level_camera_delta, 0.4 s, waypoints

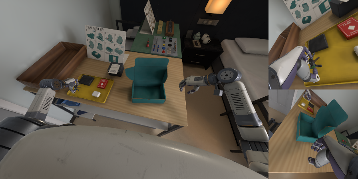R 340 515 319, 0 100 -1, -85 0 52, 31, tips 15 24 124, 21 70 125, 4 70 126, -12 70 122, -27 72 109. L -476 629 416, 0 100 0, 2 0 -100, 27, tips 16 -18 107, 17 -75 107, 6 -45 63, -10 -43 56, -22 -42 51. Base. Head 11 57. Camera 1542, 0 84 54, 100 0 0

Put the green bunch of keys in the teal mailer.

R500500500500500500501t500500500m500499499r500500500l500500500 L556452490499523500484t500494498i501505499m500500501r500500500l501500500 B500500500
